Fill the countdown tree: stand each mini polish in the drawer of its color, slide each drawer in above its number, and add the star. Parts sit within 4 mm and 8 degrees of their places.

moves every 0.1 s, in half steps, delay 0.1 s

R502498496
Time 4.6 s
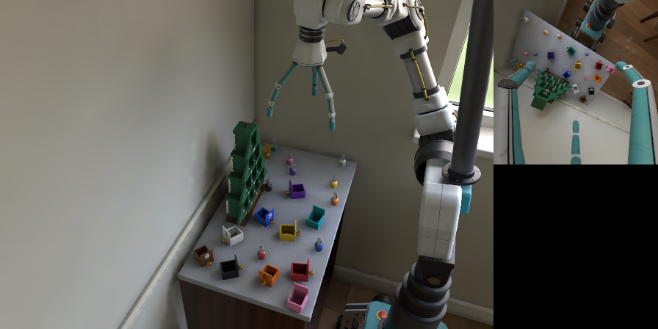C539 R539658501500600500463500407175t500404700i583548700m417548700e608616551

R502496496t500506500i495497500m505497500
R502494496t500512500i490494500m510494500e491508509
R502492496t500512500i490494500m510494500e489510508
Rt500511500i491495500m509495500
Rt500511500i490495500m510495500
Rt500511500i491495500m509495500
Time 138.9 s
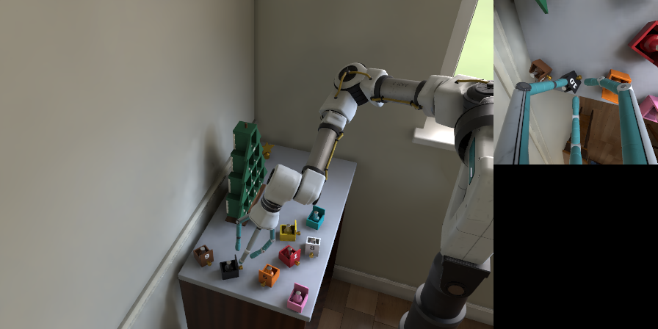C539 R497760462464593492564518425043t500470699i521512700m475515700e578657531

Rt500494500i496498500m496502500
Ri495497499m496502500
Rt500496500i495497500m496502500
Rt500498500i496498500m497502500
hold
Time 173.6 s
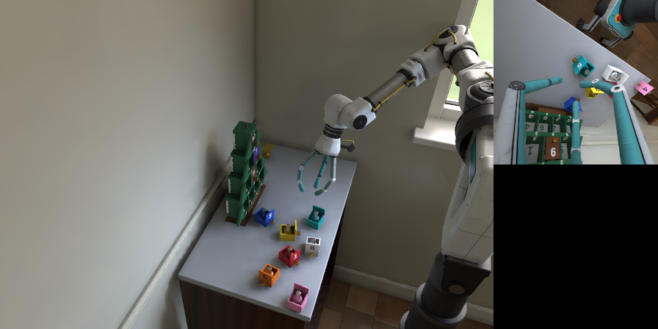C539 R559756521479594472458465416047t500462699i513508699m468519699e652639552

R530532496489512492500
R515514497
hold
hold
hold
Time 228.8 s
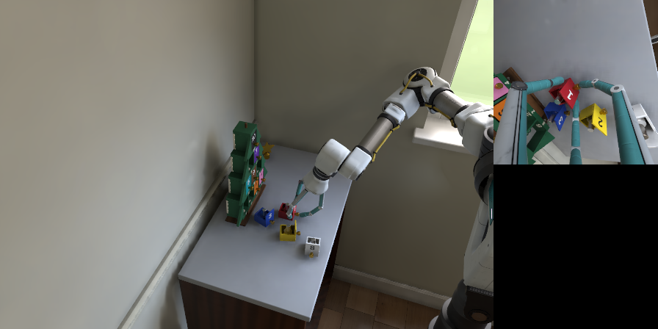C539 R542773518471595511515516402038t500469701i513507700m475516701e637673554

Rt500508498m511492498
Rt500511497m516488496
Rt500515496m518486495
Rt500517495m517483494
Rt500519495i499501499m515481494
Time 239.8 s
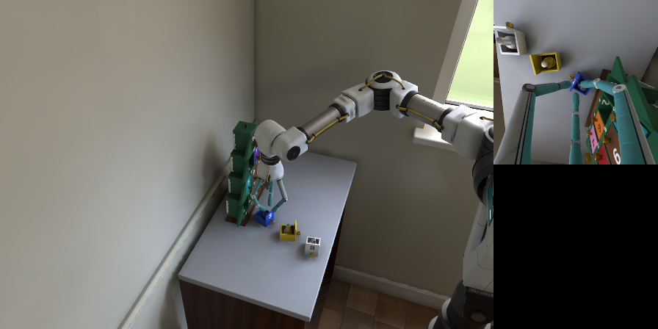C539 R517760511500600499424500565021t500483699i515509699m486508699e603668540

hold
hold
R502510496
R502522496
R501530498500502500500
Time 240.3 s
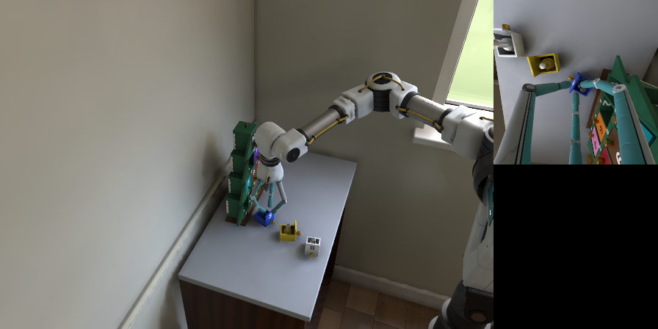C539 R517762511500600500424500565021t500483699i515509699m486508699e602669540

R501530498502504501500
R501520498
hold
hold
R502500496500500500500
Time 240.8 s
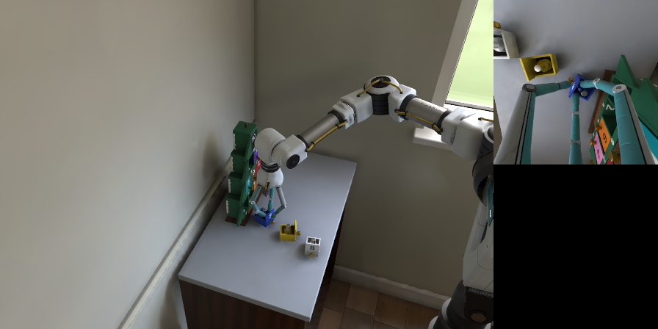C539 R517766511500600500425500567021t500483699i515509699m486508699e602671540

hold
hold
R501498498500498500500t500505500i497498500m504498500
R501498498500496500500
Rt500505500i497498500m504498500
Rt500505500i497498500m504497500
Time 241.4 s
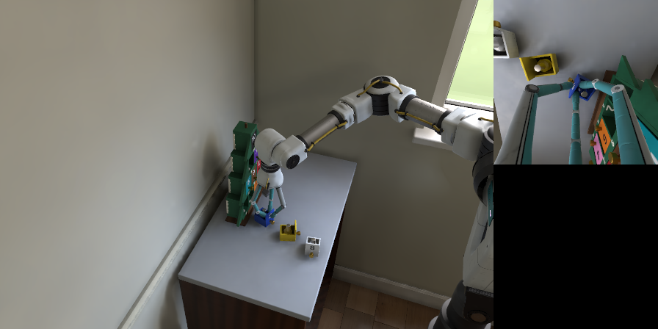C539 R517767511500600500424500565012t500489699i512507699m490506699e602672540

Rt500505500i497498500m504497500
Rt500505500i497498500m504497500
Rt500500499i496498501m499500500
Rt500500499i496498500
Ri495497500
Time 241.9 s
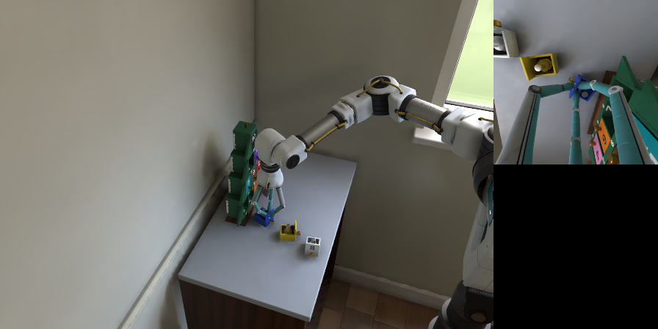C539 R517767511500600500424500565007t500490699i508505700m491505700e602672540

Rt500500501i495496500
Rt500501499i499498499m501499499
Rt500508497i493495496m509495496
Rt500514494i487491492m516491493
Rt500517493i482488490m519488491
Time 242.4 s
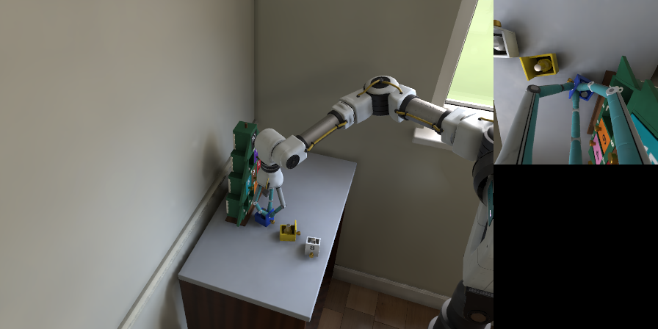C539 R517767511500600500424500565001t500492698i504504699m495504698e602672540

Rt500516494i483488491
Rm517489492
hold
R503490499500498500500
R504478500500496500500
R509472505500488500500
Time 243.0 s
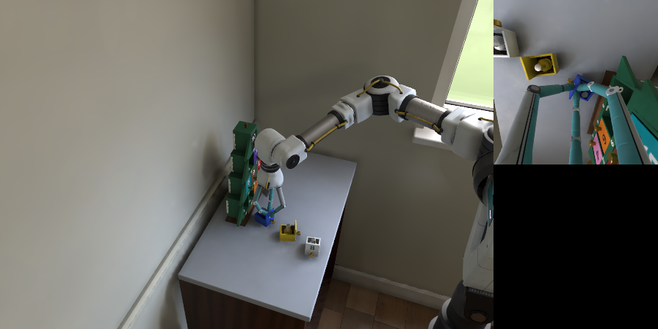C539 R517765511500600500423500564000t500492698i504503699m495504698e602671540

R517476514500476500500
R524488520500466500500
R525496525500462500500e524492515
R521506520500466500500i484487491
R514514512
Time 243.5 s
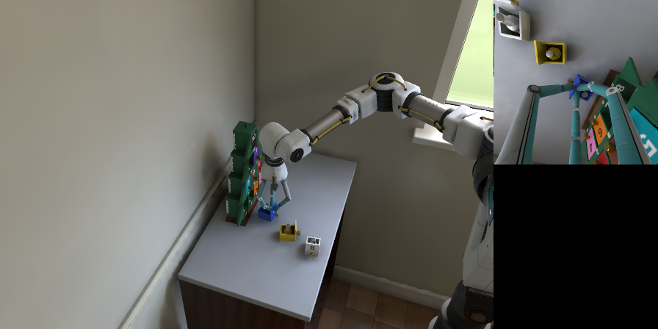C539 R521764515500600500412500548000t500492698i504503699m495504698e607669543

R507520504
R503516499
hold
R502500496
hold
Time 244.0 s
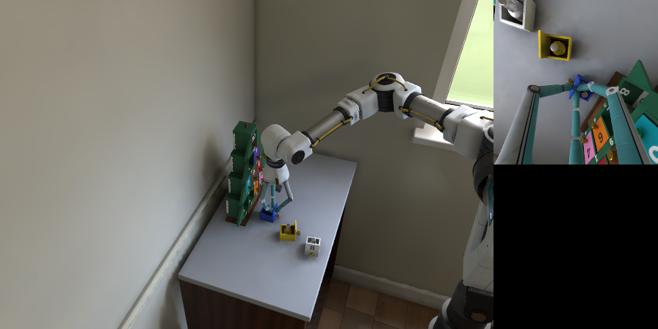C539 R522767516500600500410500544000t500492698i504503699m496504698e607671543

hold
R501498498500498500500t500508497i491492496m509494496
R501498498500496500500t500501500i499499500m501499500
Rt500499500i501500500m499500500
R502496496502496501500t500499500i501501500m499501500
Rt500499499i502501499m498501499
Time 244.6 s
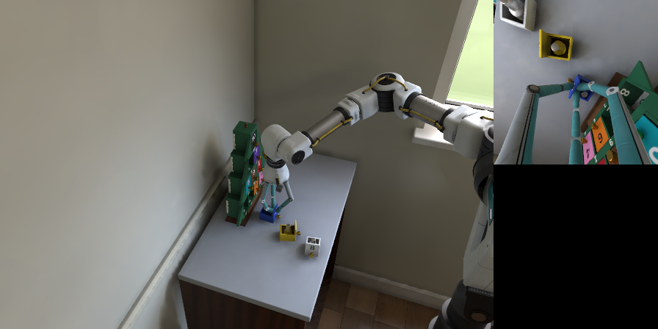C539 R522767516500600500409500542005t500489699i506505699m494505698e607671543

Rt500498500
R501496498500500500500t500494500i509504500m494503501
R501498498t500494501m493503502
Rt500497501i506503501
R501490498m497501501
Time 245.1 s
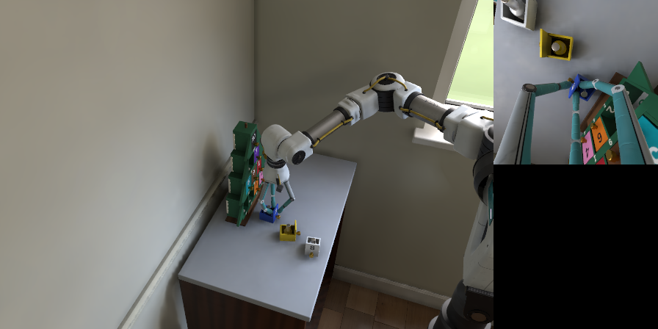C539 R522767516500600500409500542020t500483699i514509699m487508699e607671543

R501478498500502500500
R501466498
R502462496500504500500t500499500
R502468496m499500500
hold
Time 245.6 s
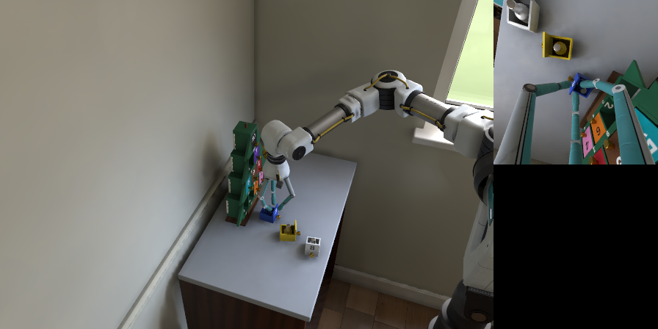C539 R522762516500600500410500543021t500483700i515509699m486508700e608669544

hold
hold
R501494498i501500500
R505486496503500504500t500494500i505503500m495503500
R508478493506500510500t500491500i509505500m492505500
R520482488513500523500i507504500
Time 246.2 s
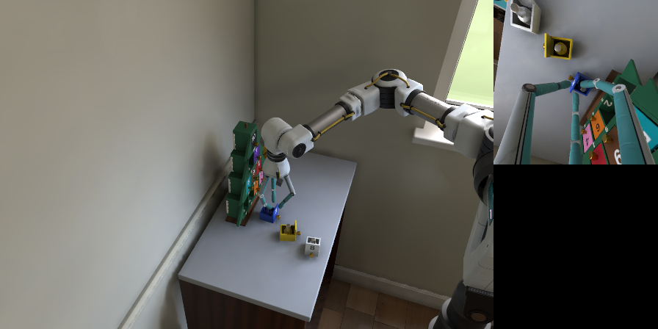C539 R522760516499600500410499543029t500478700i518511699m482510700e609668544

R528492486516500534500
R536502481519500540500e577512535
R536508479518500542500e575522529
R531508480517500536500e561522522
R523506483512500529500e546518516
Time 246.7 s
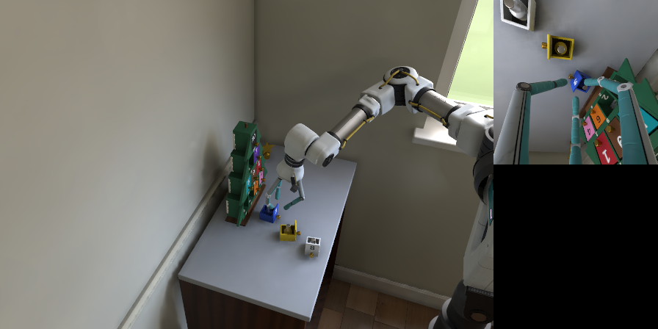C539 R526759514476596512413473542040t500473700i523514700m477513700e622670550

R514504487e529514509
R507500492
hold
hold
hold
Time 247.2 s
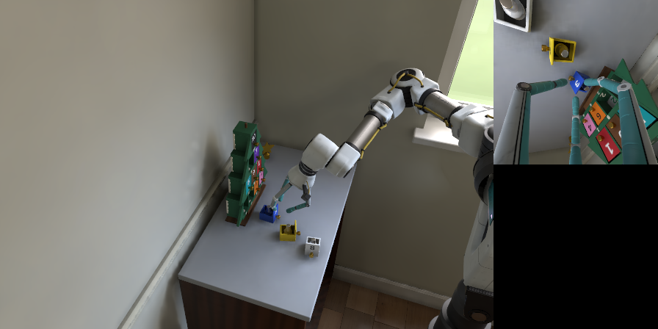C539 R528760513467593516417463541040t500473700i523514700m477513700e626672551

Rt500506500i507504500m494504500
hold
Rt500506500i507504500m493504500
Rt500506500i504502500m495503500
hold
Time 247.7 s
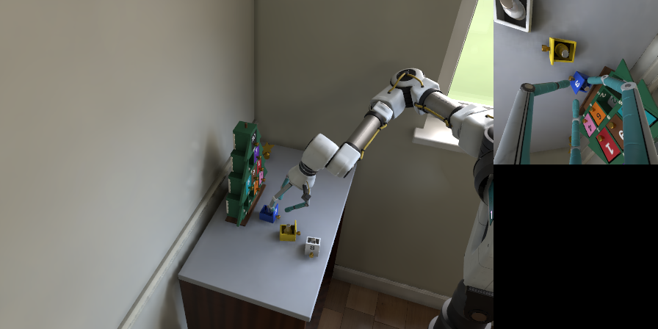C539 R528760513467593516417463541047t500482700i531518700m469518700e626672551

hold
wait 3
R501518498
R500538500502498501500
R496556503
R491560504
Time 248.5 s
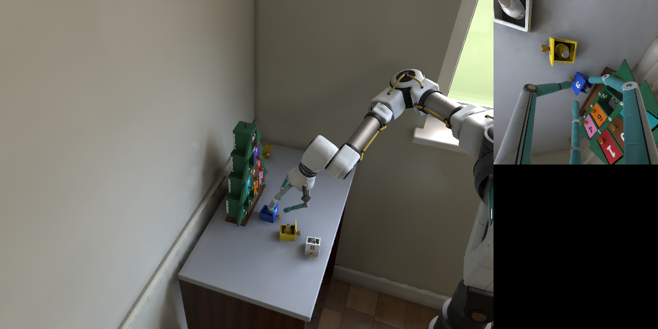C539 R528764513467593516416463540047t500484700i532519700m468519700e625674551

R488552505500498500500
R489538503
R494522503
hold
hold
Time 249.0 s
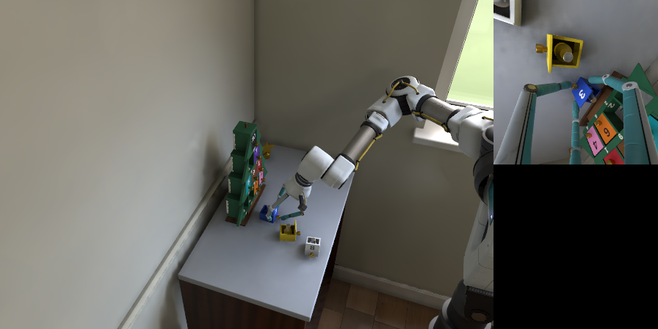C539 R526773514466593516416463539047t500484700i532519700m468519700e624678550

hold
hold
Ri487493500m513492500
hold
Ri490494500
R502498496i486493498m514493498
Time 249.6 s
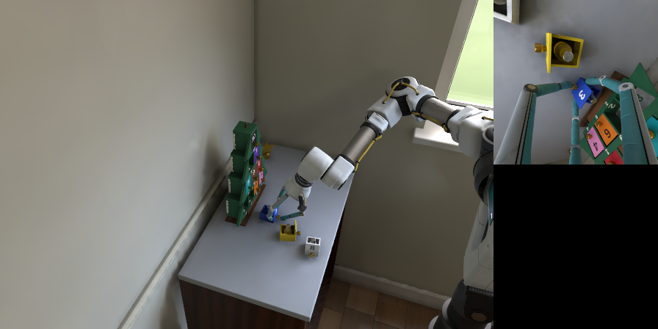C539 R525773514466593516416463539038t500484700i526514701m473514701e624678550

Rt500501499i482492496m520491495
Rt500502499i479492495m522492494
Rt500503499i478493494m523494494
Rt500504499i476495494m524496494
Rt500505499i476497494m525498494
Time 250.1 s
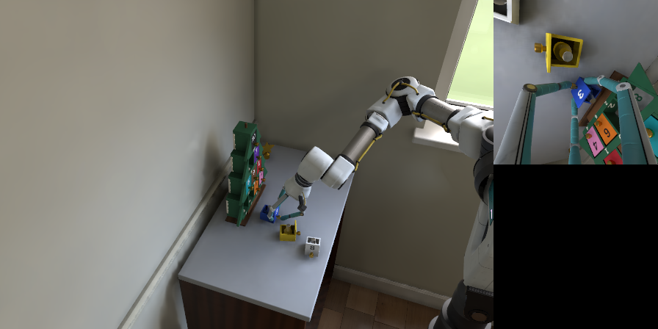C539 R525773514466593516416463539036t500484699i526512701m474512701e624678550

hold
hold
R501482498e503486504
R501462498
R499434497
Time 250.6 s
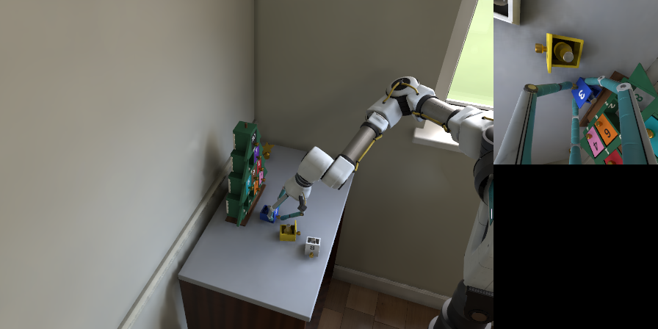C539 R526772514466593516416463539036t500486699i526514701m474514701e624677550

R501414498
R502398501500498500500
R503388504500496500500e523450512
R503380506500494500500e521442511
R503376511500494500500e526442512
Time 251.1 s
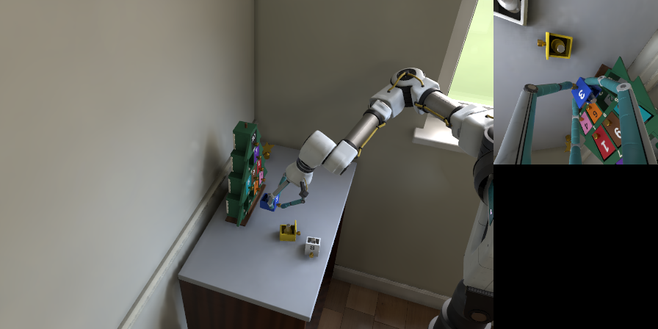C539 R526754515466593515416463538036t500486699i526514701m474514701e627668552

R504374514500494500500e525444509
R501376514500492500500
R486394517
R472416519501494498500
R460446519
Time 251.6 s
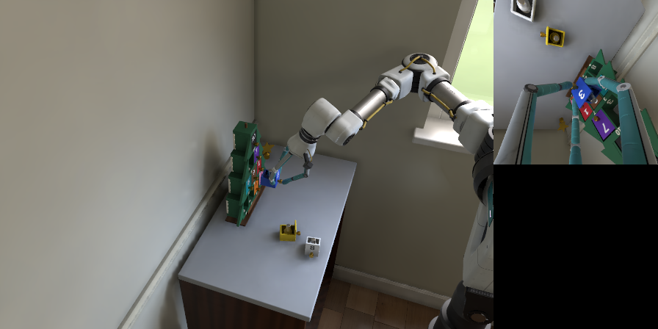C539 R524729519465593513414463534036t500486699i526514701m475514701e630658553

R457468516
R472486510
hold
R496496500501500503500
hold
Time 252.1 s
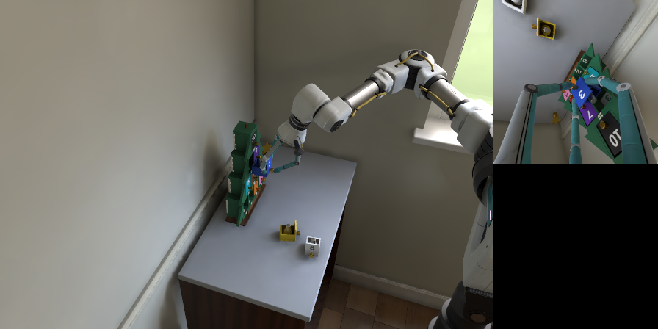C539 R519726521466593513413463533036t500486699i526514701m475514701e626657552

hold
hold
R492496498500504500500
R484496500499506497500
R476496503
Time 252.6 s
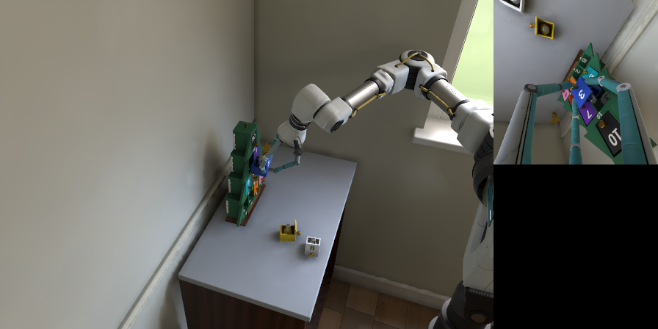C539 R518725521465593514414462534036t500486699i526514701m475514701e625657551

R472498505
R471498507500502500500
R470498509e481496492
R470500509
R473500508
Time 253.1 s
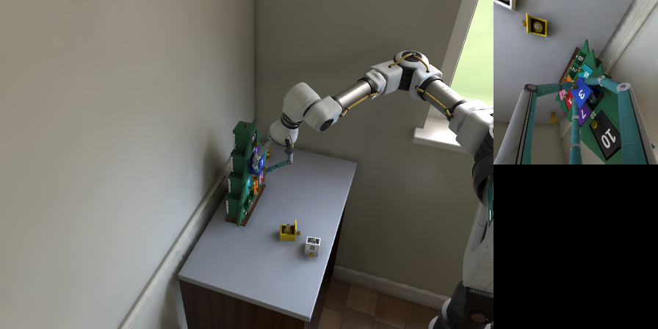C539 R512726523467593514414464536036t500486699i526514701m475514701e620656550

R481500506
hold
hold
hold
hold
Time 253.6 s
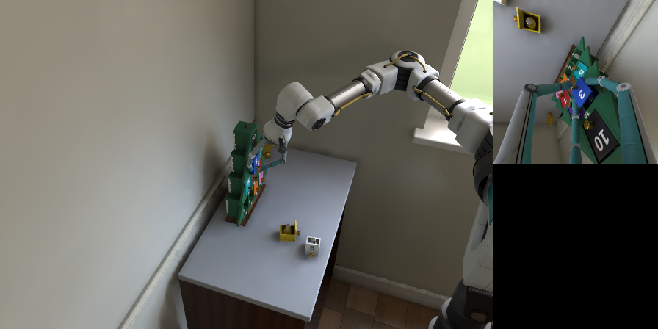C539 R509726525466593514414464536036t500486699i526514701m475514701e618656549

hold
Rt500498501i510506500m490506500
Rt500497501i515508500m485508500
Rt500497501i515508500m485508500
Rt500499500i511507500m494502500
Rt500501499i504506500m505497500
Ri497505501m507496500
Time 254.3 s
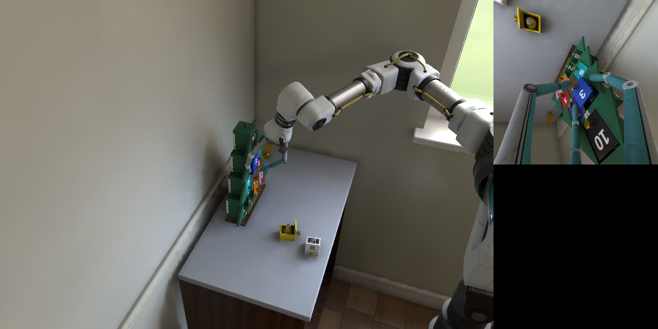C539 R509726525466593514414464536055t500483700i538519700m462521701e619656549

Rt500501500i491504501m506497500
Ri485503501
Ri483502500
Ri487501499
Ri497500499
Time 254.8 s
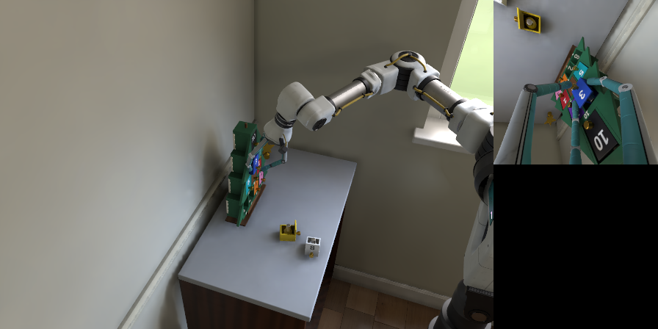C539 R509726524466593514414463536042t500484700i524518701m468518701e618656549

Ri505500499
Ri513500499
Ri517500499
Ri511501500
R505498496i499501500
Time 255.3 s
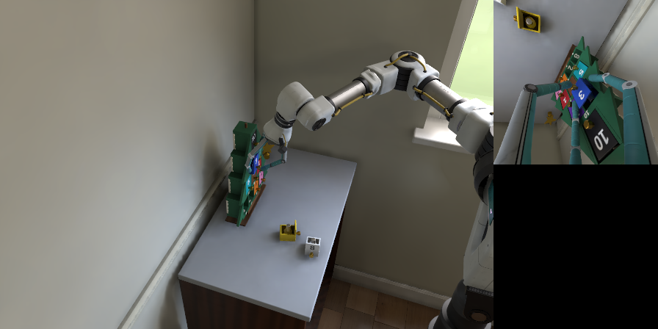C539 R509726525466593514414463536051t500484700i539517700m468518701e619656549

R517498493i494501500m500500499
R532500492i492501500
R545506501i496500500
R552510512i499500500
R550514525
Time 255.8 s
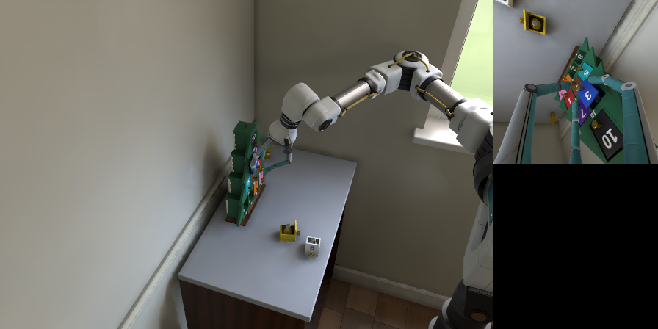C539 R515727525466593514414463536047t500484700i532518700m468518700e624657551

R542514532i501500499m499501499
R522510528
R498504520
R484498509
R478496502i500501500
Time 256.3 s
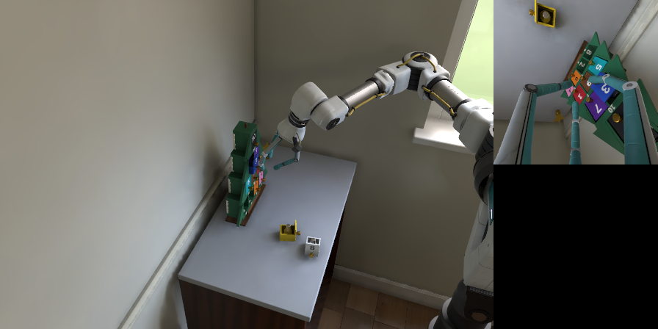C539 R518729530466593514414464536048t500484700i533518699m467519699e629658553

R479496500
R483498502e488492496
R488498501e490496497
Re498494499
hold
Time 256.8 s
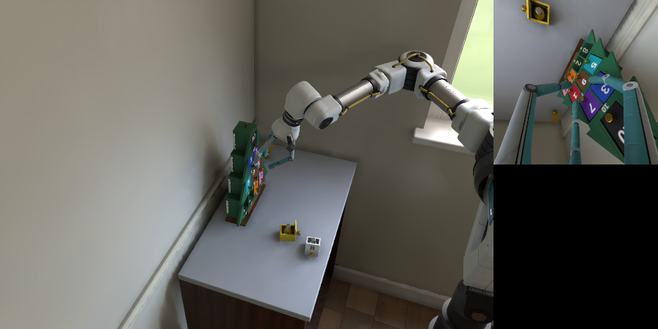C539 R515729531466593514414464536048t500484700i532518699m467519699e626657552

Ri501501501
hold
Ri501502501
R511496492
R527494483500498500500i501503500
R549506465501494498500
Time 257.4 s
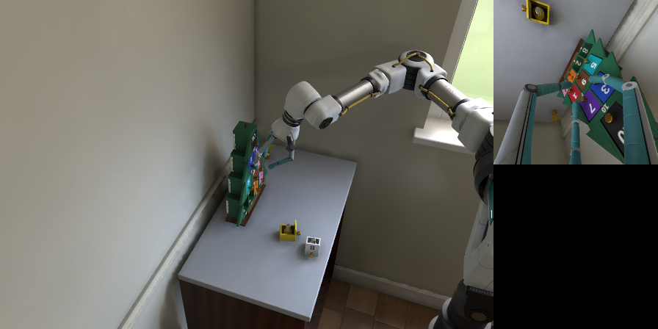C539 R516729531466593514414463536049t500484700i533520700m467519699e627657552

R563528443499486497500i500499499
R570554424500480496500i499498499
R570574413498476495500
R567582409498474495500
R566588406498474495500e514536503
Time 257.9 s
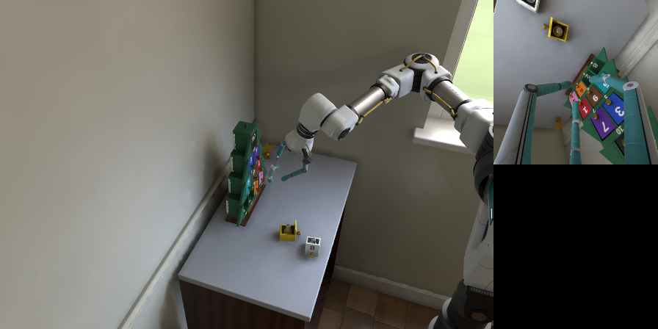C539 R528738518467594510410465526048t500484700i533519699m467519699e633662554

R565588405498474495500e508534502
R564586407498474495500e503536499
R558574418499476497500e503532499
R547560434499480497500e503528499
R532540454
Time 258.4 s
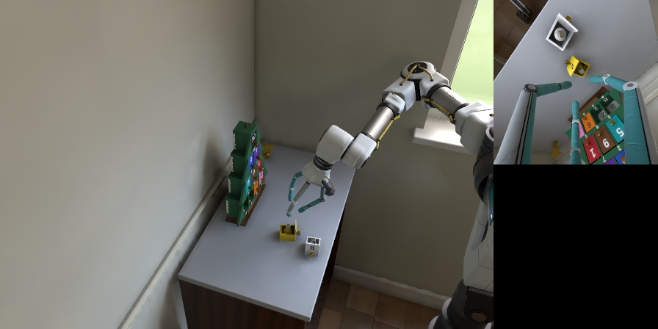C539 R541755500469595504406468510048t500484700i533519699m467519699e633669553

R517520473498492499500
hold
hold
hold
hold
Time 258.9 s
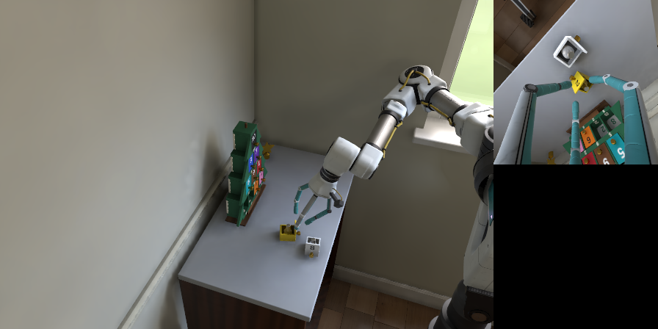C539 R544760495469595502405469506048t500484700i533519699m467519699e632670553

R501518498
R498538499
R494556499
R489562499
R489552499
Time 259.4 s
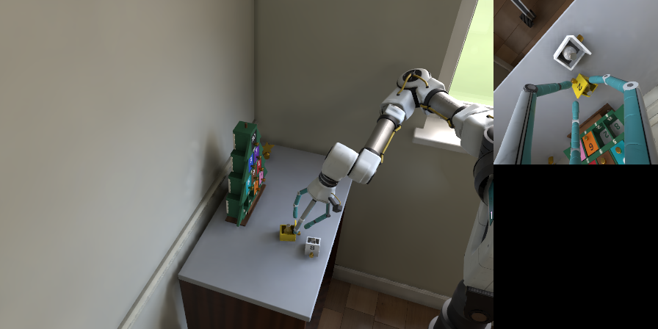C539 R542769496469595502405469506048t500484700i533519699m467519699e631674552

R492540498
R495522497
hold
R499502497
hold
